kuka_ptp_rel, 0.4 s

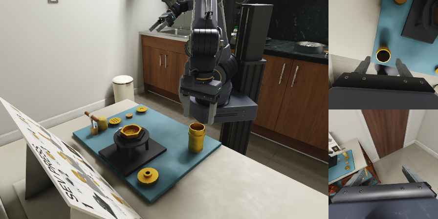R joints 23 -47 -3 132 27 52 125, 287 -262 1081, 78 27 -57, 26 -96 -10, 110. L joints -47 25 -116 114 17 59 152, 229 468 917, 0 0 -100, 72 -69 0, 74. Torso joints 425. Base. Camera 413 1025 1248, -12 -87 -47, -99 14 0

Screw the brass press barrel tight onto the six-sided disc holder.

L: PTP_REL {A1 2.74, A2 -0.98, A3 3.58, A4 1.28, A5 -0.14, A6 -2.93, A7 0.38}
